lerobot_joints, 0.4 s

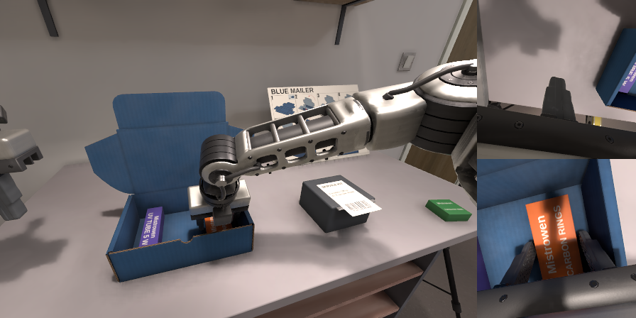R joints 112 16 -112 102 -94 66 -100, 471 -11 24, 37 5 -93, 13 -99 0, 64. L joints 124 61 -104 101 -71 102 -132, 413 302 143, 0 0 -100, 12 -99 0, 0. Torso joints 283. Base. Camera 131 -13 348, 89 -12 -44, -14 -99 0
{"right_j1.pos": 112.5, "right_j2.pos": 16.4, "right_j3.pos": -111.7, "right_j4.pos": 102.4, "right_j5.pos": -94.1, "right_j6.pos": 66.0, "right_j7.pos": -100.1, "right_grip.pos": 58, "left_j1.pos": 123.6, "left_j2.pos": 60.5, "left_j3.pos": -103.6, "left_j4.pos": 101.4, "left_j5.pos": -70.9, "left_j6.pos": 102.2, "left_j7.pos": -132.0, "left_grip.pos": 0, "t1.pos": 283.5, "forward.pos": 0.0, "left.pos": 0.0, "turn_left.pos": 0.0}

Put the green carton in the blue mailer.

{"right_j1.pos": 117.8, "right_j2.pos": 18.3, "right_j3.pos": -106.7, "right_j4.pos": 100.6, "right_j5.pos": -86.5, "right_j6.pos": 72.1, "right_j7.pos": -104.4, "right_grip.pos": 58, "left_j1.pos": 120.7, "left_j2.pos": 56.8, "left_j3.pos": -101.5, "left_j4.pos": 87.9, "left_j5.pos": -56.0, "left_j6.pos": 104.6, "left_j7.pos": -124.7, "left_grip.pos": 0, "t1.pos": 283.4, "forward.pos": 0.0, "left.pos": 0.0, "turn_left.pos": 0.0}
